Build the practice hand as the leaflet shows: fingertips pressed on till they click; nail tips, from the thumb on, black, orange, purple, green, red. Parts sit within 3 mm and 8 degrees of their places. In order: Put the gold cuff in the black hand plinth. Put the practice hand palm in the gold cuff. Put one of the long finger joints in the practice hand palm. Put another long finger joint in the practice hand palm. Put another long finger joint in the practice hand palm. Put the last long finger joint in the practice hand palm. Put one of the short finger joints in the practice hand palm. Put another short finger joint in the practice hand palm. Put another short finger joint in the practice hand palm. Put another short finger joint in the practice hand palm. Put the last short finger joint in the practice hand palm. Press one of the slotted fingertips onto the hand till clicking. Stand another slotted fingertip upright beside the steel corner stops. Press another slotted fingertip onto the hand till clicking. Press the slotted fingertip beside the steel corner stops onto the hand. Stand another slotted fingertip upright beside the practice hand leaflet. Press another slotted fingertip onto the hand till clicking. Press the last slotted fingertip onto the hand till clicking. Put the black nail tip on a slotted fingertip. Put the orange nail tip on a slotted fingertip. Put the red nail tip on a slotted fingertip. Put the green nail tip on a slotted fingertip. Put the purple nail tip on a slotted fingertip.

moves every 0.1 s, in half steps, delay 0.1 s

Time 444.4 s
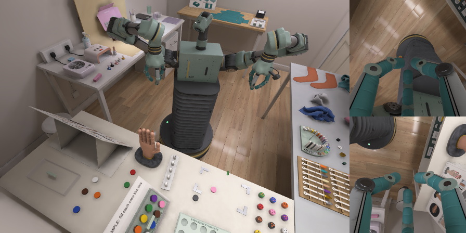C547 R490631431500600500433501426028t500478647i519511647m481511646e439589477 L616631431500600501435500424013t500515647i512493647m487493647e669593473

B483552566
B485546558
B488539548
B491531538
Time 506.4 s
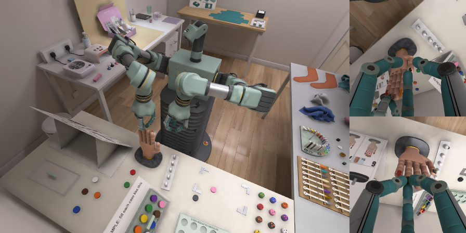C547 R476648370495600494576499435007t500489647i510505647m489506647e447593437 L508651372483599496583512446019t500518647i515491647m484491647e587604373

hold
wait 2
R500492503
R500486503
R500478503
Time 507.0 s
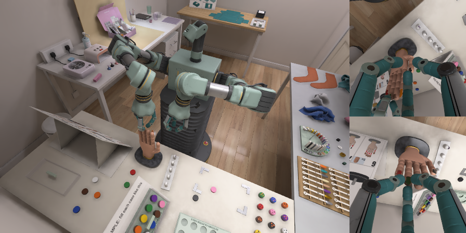C547 R475648370495600494576499435013t500486647i513507647m487507647e447593437 L508651372483599496583512446019t500518647i515491647m484491647e587604373

R500474503
R500472503
R500476503
R500482503
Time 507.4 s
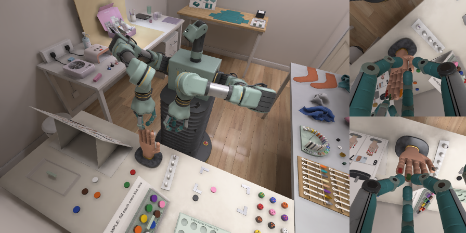C547 R475644370495600494576499435013t500486647i513507647m487507647e448591438 L508651372483599496583512446019t500518647i515491647m484491647e587604373

hold
hold
hold
R491494519 L503516500499506502500t500497500i498501500m503501500
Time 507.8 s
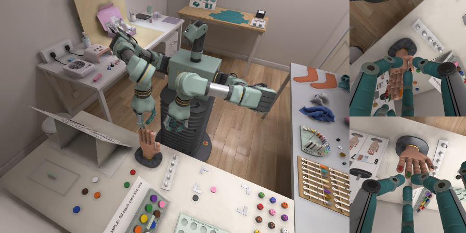C547 R475642370495600494576499435013t500486647i513507647m487507647e449590438 L508651372483599496583512446019t500518647i515491647m484491647e587604373

R481490537500502500500 L507540495496516505500t500496498i496503498m504502498
R465484568501506498500 L513574490495532509500t500498500i498501500m502501500
R453480591501510498500 L519602484491550513500t500497499i496502499m503502499
R442476611504514498500 L523624480491566519500t500501501i500500501m500500501
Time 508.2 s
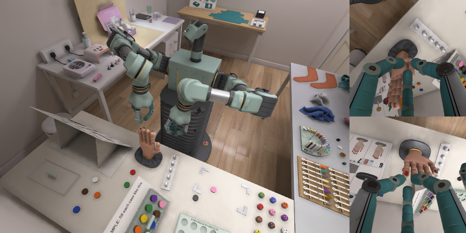C547 R472641377495600494574499433013t500486647i513507647m487507647e445589442 L509659371480598496576513437013t500515646i513493646m487492646e590608371

R436474620505516497500 L524634478492578522500
R435474624505516497500 L524636478493578523500
R436474627507518495500 L523630480496570520500
R436474627505518494500 L520606483497552516500
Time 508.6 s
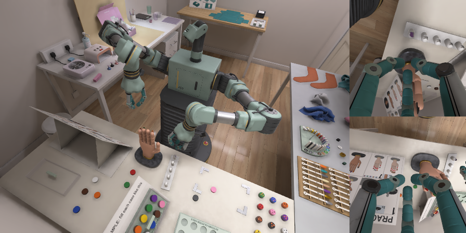C547 R461637396496600496568500427013t500486647i513507647m487507647e432586458 L513681367468595503542517411013t500515647i512493647m487492647e600625366

R436472627505518494500 L515578489499534510500
R437474622504514495500 L508544494499518507500
R440476615504512498500 L504520498500508503500
R452480593504510498500
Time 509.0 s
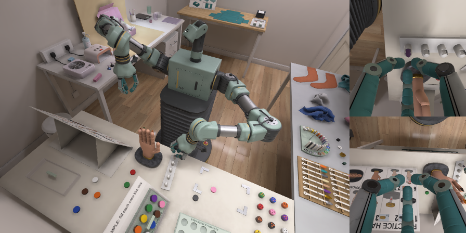C547 R451633416499600499561499421013t500486647i513507647m487507647e422587477 L515693365464593509523519404014t500515647i512493647m487492647e606637365

R465484568 L502500501
R482490540
hold
R499498507
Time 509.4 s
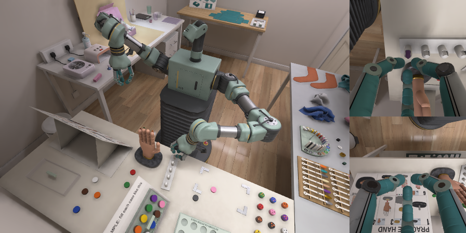C547 R445631426500600500558500419013t500486647i513507647m487507647e418588489 L515694365464593510522519404014t500515647i512493647m487492647e606638365

R500498503
hold
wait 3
R504498501
hold
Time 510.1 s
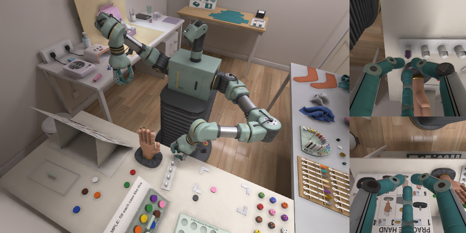C547 R445631427500600500558500419013t500486647i513507647m487507647e418588490 L515694365464593510522519404014t500515647i512493647m487492647e606638365

hold
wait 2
L499502502
L497506500
L497512500
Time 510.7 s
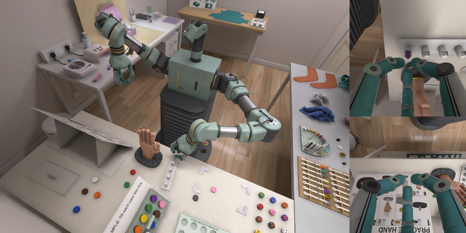C547 R445631427500600500558500419013t500486647i513507647m487507647e418588489 L515694365464593510522519404014t500515647i512493647m487492647e606638365

L499514502
L500514503
R502496501 L500514503
L502514501
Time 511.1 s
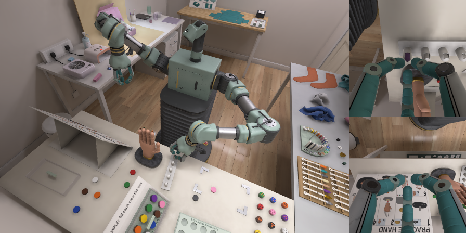C547 R445631427500600500558500419013t500486647i513507647m487507647e418588489 L514696365464593510522519404014t500515647i512493647m487492647e606639365

L502514501
L502512501
L502510501
hold
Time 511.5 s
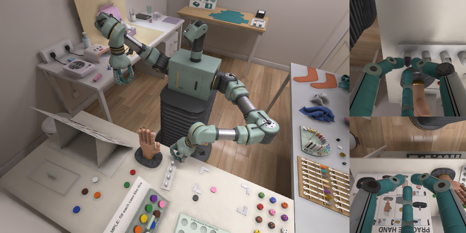C547 R445631427500600500558500419013t500486647i513507647m487507647e418588489 L514699365464593510522519404014t500515647i512493647m487492647e606641365

hold
hold
Lt500495500i496503500m504503500
hold
